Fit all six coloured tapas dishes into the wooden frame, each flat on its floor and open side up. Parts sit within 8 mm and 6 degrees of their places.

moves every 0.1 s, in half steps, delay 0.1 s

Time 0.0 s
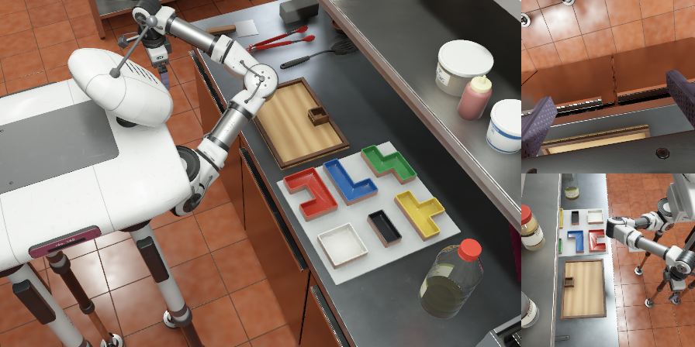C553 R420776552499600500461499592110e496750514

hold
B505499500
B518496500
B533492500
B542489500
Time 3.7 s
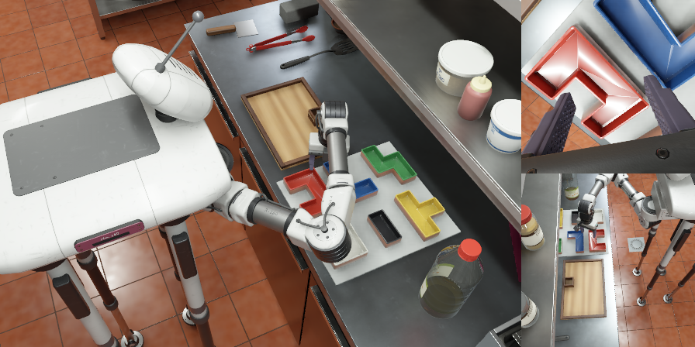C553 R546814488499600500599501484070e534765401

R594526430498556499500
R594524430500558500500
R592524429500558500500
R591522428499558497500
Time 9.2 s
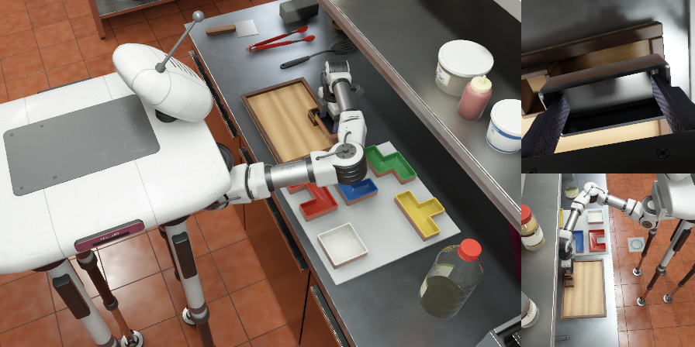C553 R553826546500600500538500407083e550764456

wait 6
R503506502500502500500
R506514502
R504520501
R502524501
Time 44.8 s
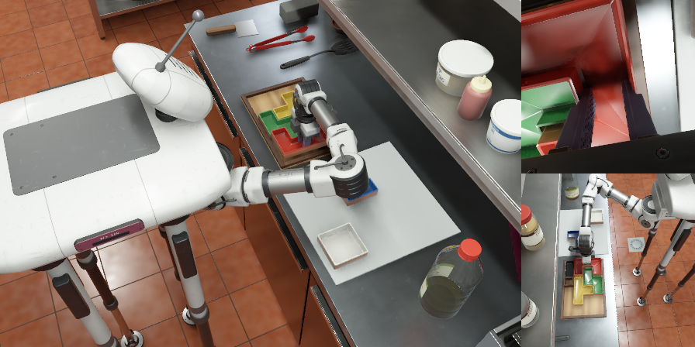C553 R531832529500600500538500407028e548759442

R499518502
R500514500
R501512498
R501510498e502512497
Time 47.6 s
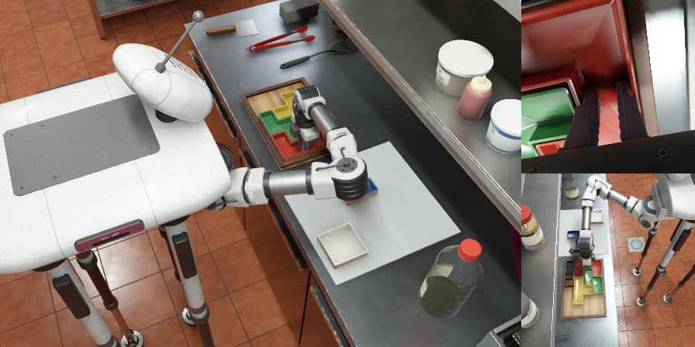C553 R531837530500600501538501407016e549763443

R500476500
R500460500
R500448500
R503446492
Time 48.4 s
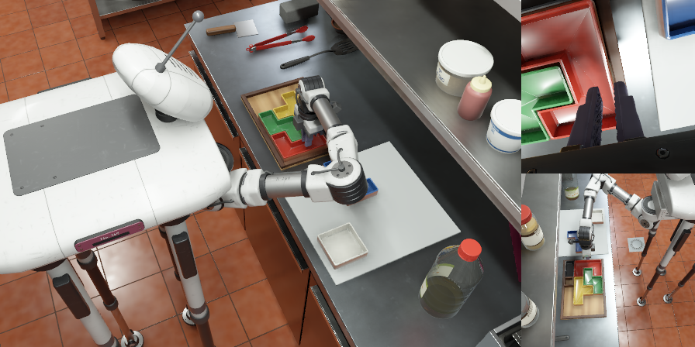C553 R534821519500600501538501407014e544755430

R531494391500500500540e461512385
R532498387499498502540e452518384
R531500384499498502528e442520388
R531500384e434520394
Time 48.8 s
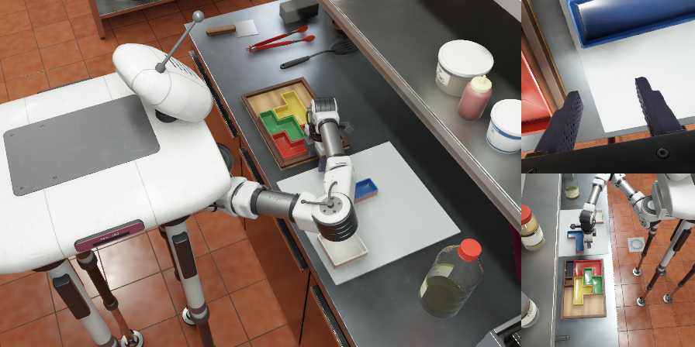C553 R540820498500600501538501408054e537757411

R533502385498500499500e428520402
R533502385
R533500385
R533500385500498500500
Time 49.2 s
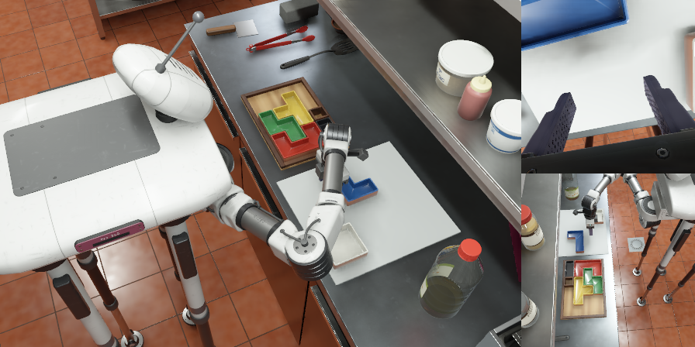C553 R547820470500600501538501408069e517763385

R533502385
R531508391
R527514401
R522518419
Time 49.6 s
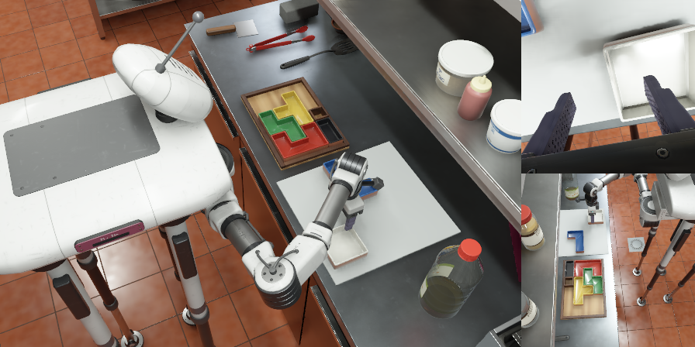C553 R554822446500600501539501408069e501768373

R516516443
R510512471
R505506489
R501500498
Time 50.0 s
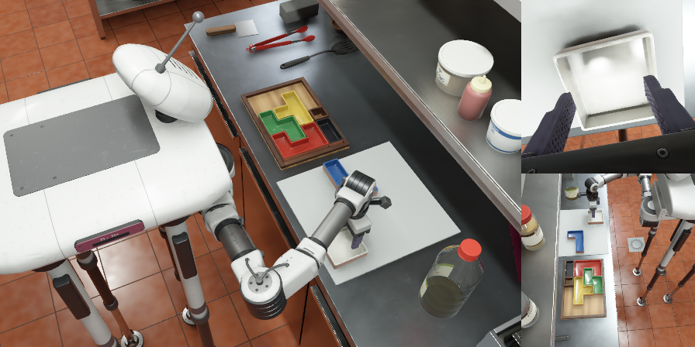C553 R556824438500600501539501408069e496770371

hold
hold
hold
R489520495498498499500
R479538491
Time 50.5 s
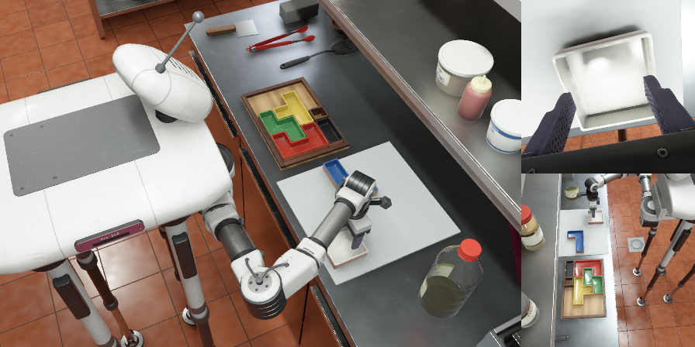C553 R556825438501600501539500408069e495771370

R484546492e487528491
R494544498499500502500e501528496
R499538502
R502528501500500500520
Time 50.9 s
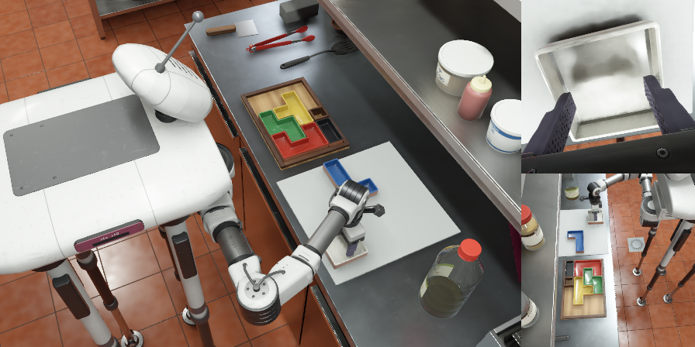C553 R553834437500600500540500408069e494776369

R500516500
R500506500
hold
hold
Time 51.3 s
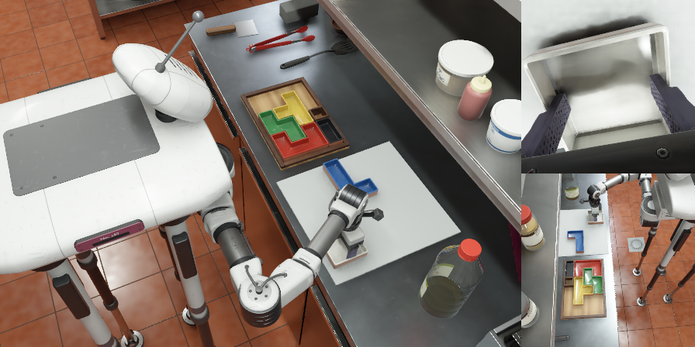C553 R553837437500600500540500408082e494777369

hold
R500498500
R500486500
R500470500
R500452500
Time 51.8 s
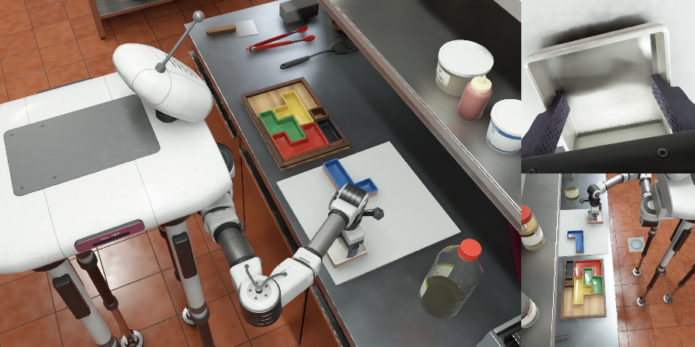C553 R553835437500600500540500408082e494776369

R499440502
R495444516
R487454537
R475466567
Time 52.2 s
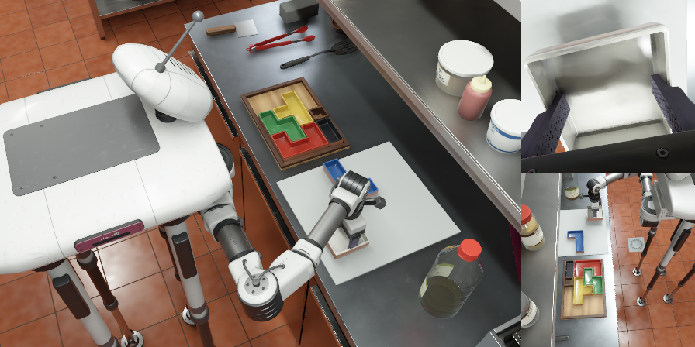C553 R552823441501600500540500408082e496769371

R465476592
R462488609
R459496617
R457500620
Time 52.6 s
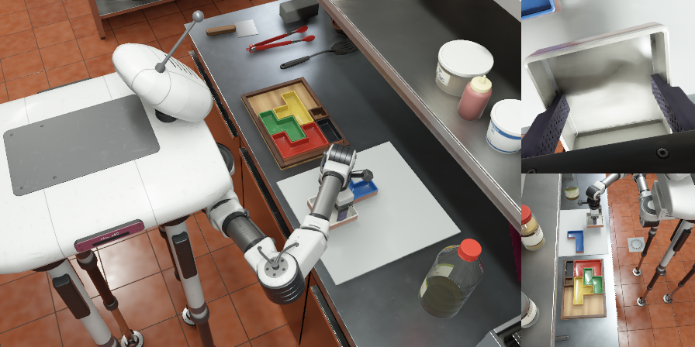C553 R545820460500600500540499408082e506764377

R457500620
R456500622502502501500
R456498622e586480605
R458498621
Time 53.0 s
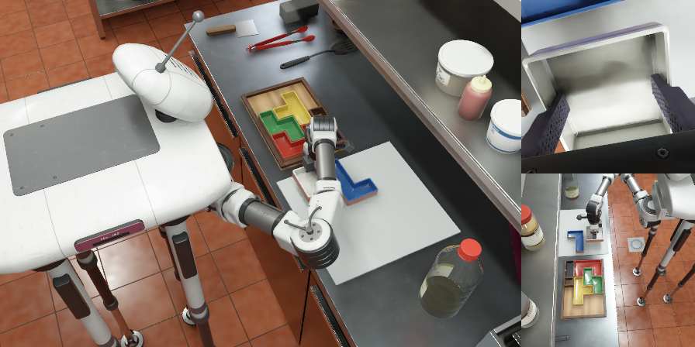C553 R534820489500600500539500408082e530757400

R458500621
R457500620e567504631
R457498620e560522638
R458500621e543512641
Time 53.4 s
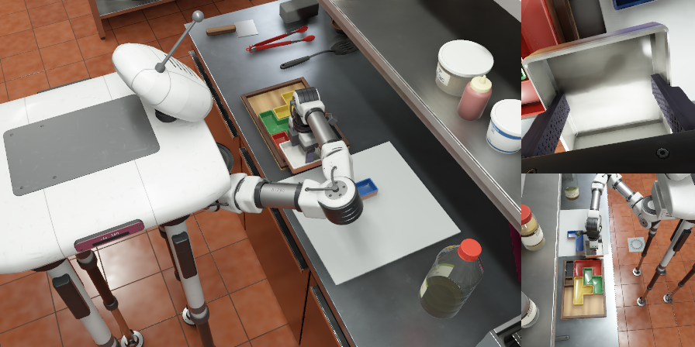C553 R526820512500600500539500408082e541755420

R458500621
R457498620501502498500
R457500620
R458500621
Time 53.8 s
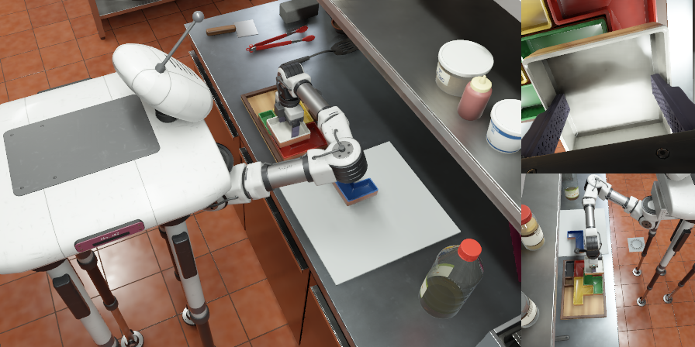C553 R517820539500600500538500408082e548755451

R458500621
R458500621
R459506619
R462514612
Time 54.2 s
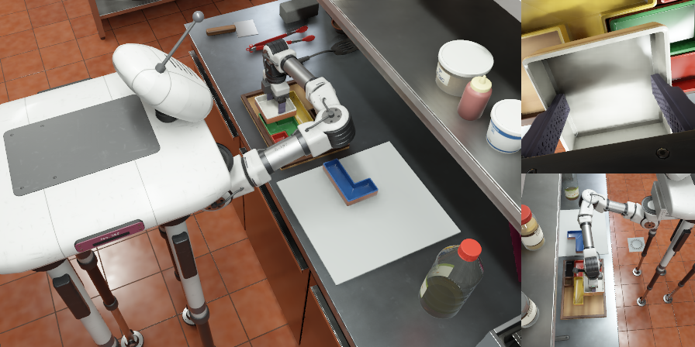C553 R507820565500600500538500408082e544755479

R467520598
R477522571
R488520547
R497512522
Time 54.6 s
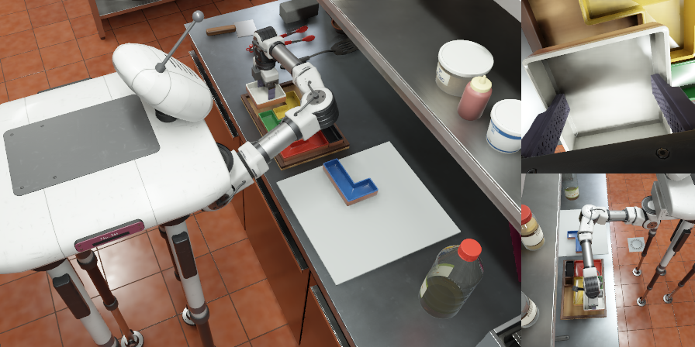C553 R501825583500600500538500408082e535759500

hold
hold
hold
hold
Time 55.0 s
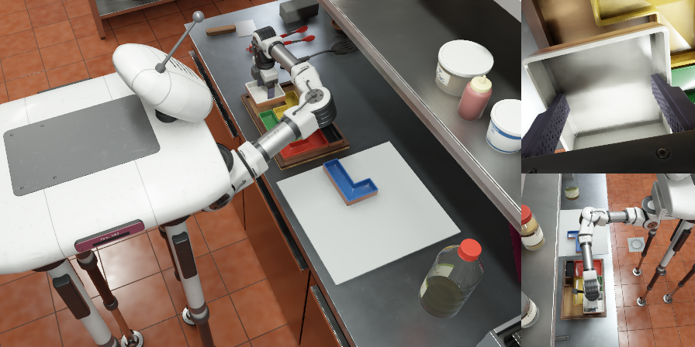C553 R501826585500600500538500408082e534760502

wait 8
R499500502
R499506502500502500500
R500512500
R500518500
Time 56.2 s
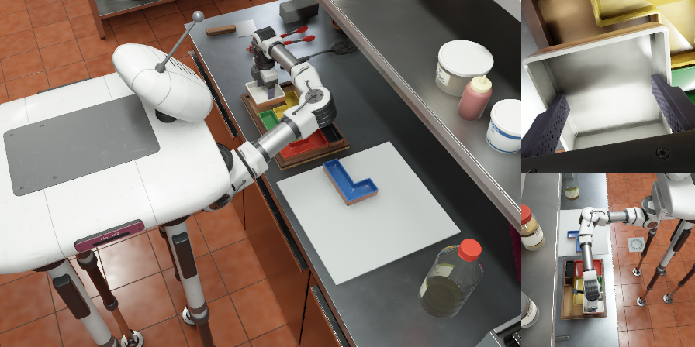C553 R501827585500600500537500407082e534761502

R500520500
R503522499
R507524497e507518497
R505522496
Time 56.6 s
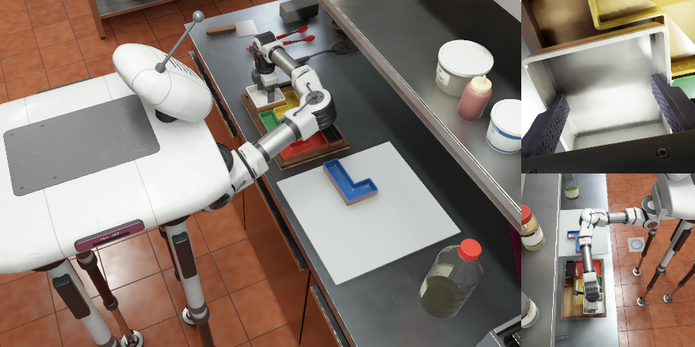C553 R501832585500600500537500407082e535764502

R501518498
R498514499
R498512499
R498510499
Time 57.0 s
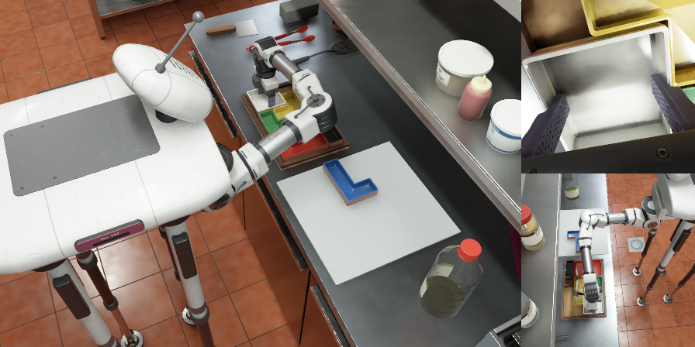C553 R501836585500600500537500407082e536766502

R499508502
hold
R500502500
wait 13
R500502500500500500487
hold
hold
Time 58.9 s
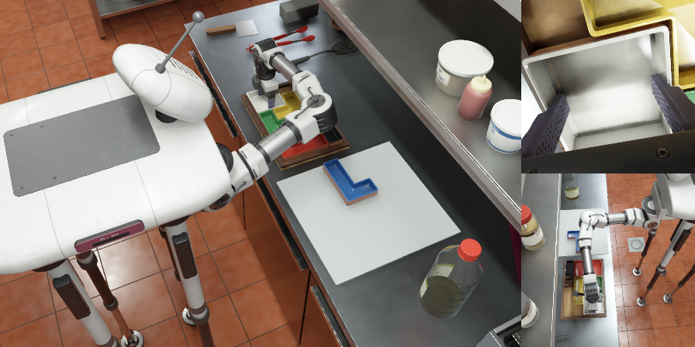C553 R501837585500600501537501407082e536767502

hold
hold
R500500500
hold
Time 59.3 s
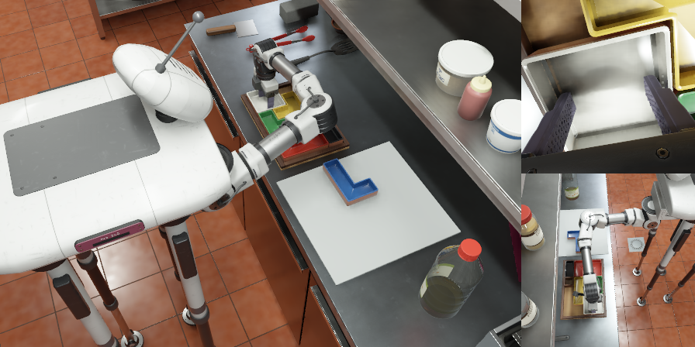C553 R501837585500600500537501407069e536767502

R500490500
R502474501
R501458503
R499448502
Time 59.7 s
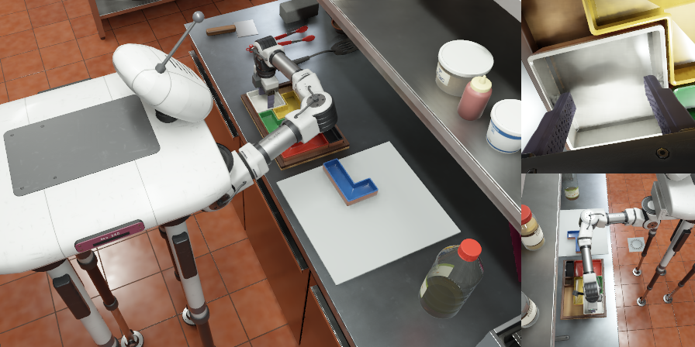C553 R501833585500600501537501407069e536765502

R507448490498504499500
R517454475500512500460
R533464450500524500460
R549474427500534500460
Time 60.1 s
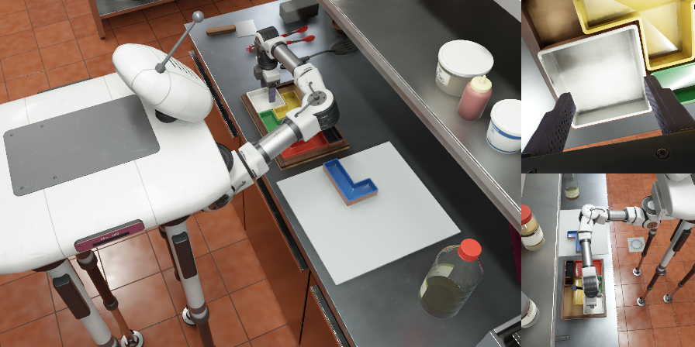C553 R503823581500600501532501405069e536760499

R560486410500544500500
R565496399499548502500e537488393
R566498393497550501460e539514387
R568500394498550499470e531516384
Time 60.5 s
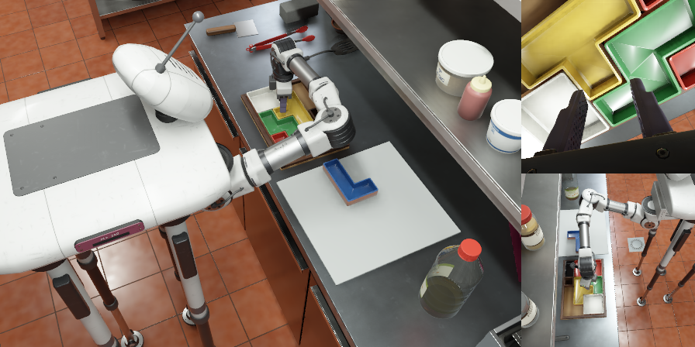C553 R516820561500600501499501400037e543755479

R568500394500550500500
R568500394500550500500
R568500394497550501500
R568500394497550501500
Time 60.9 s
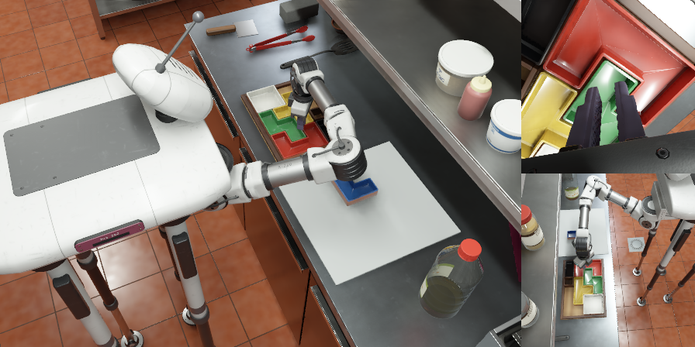C553 R533820535500600501458501409014e547755446

R568500394500550500500e480496386
R568500394500550500500
R568502394500550500500
R568504394497550501500
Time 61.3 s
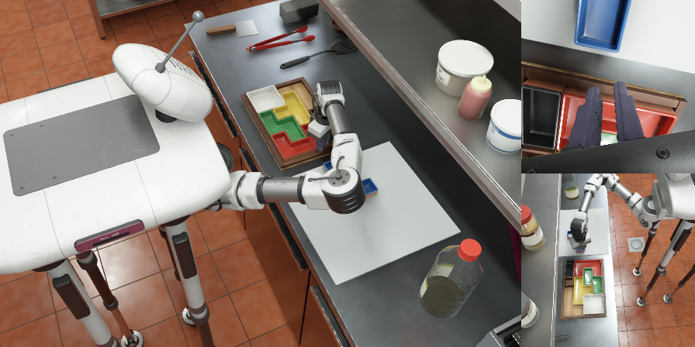C553 R547821512500600501427501432014e541754422

R565508399497548501500
R558512409500544500500
R545516429500534500500e472510448
R532516452498524499500e483510467
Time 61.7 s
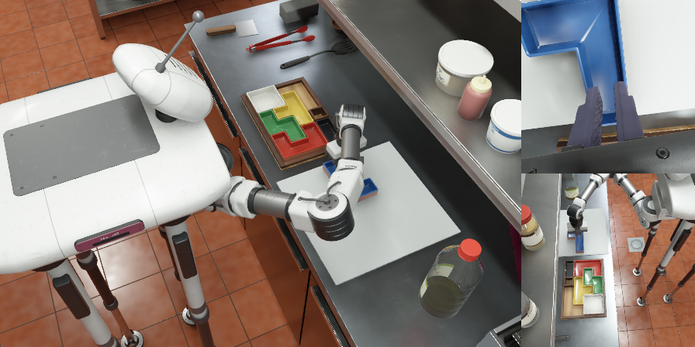C553 R559822494500600501410500456014e535753409

R518512473498512499500
R507504490500504500500
hold
hold
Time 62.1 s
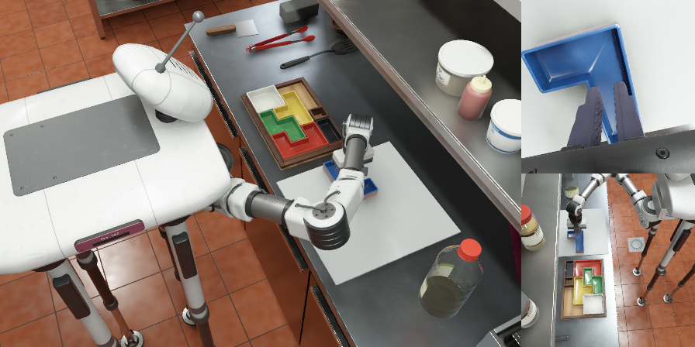C553 R562824488500600501407500464014e532755404

R501504503
R495518511498498499500
R492536519499496497500
R495544516
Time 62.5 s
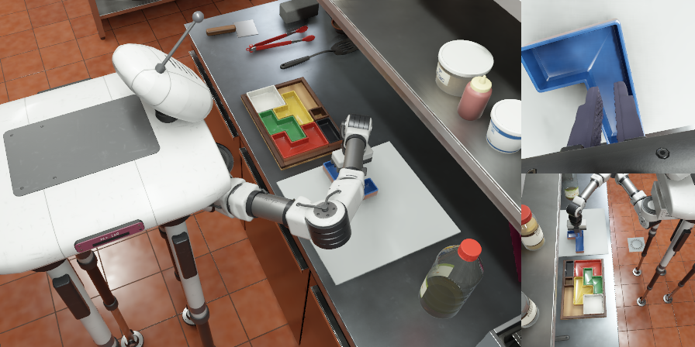C553 R561827490500600500407500463014e533755405

R498544506
R497536501
R498528499500500500520
R500516500
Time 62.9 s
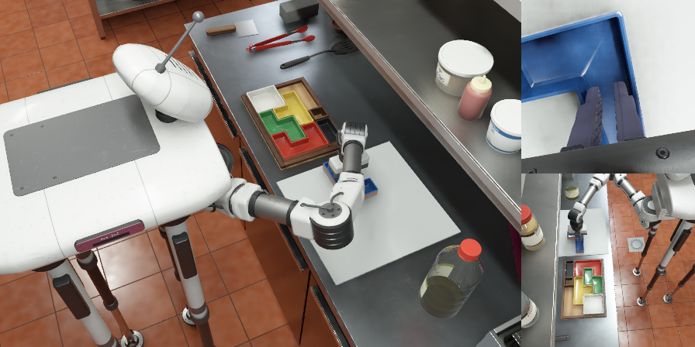C553 R561836491501600500408501462014e535759407

hold
R500502500
hold
hold
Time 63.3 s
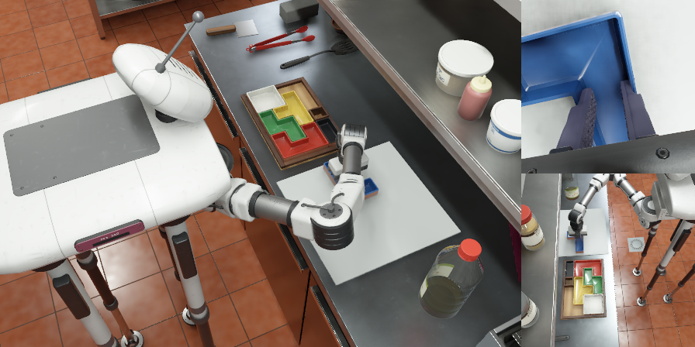C553 R561837491501600500408501462027e536760407

R500498500
R500486500
R500468500
R501450498
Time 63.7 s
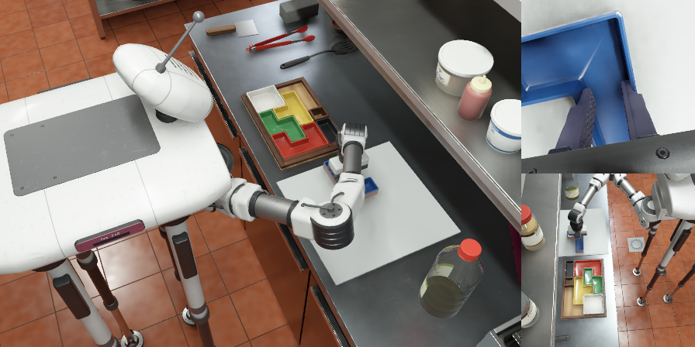C553 R561835491501600500408501462027e536759407

R501440503500498500500
R497446515500488500500
R493456529500474500500
R487466552500456500500
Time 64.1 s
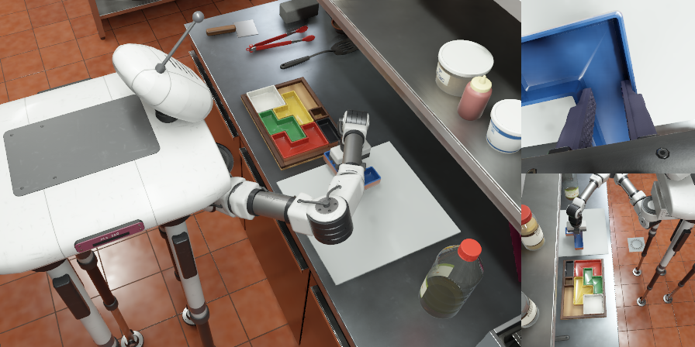C553 R560824493501600500410501456027e534754407

R481476572500438500500e534512554
R477488586500426500500
R478496591500422500500
R477500593500420500500
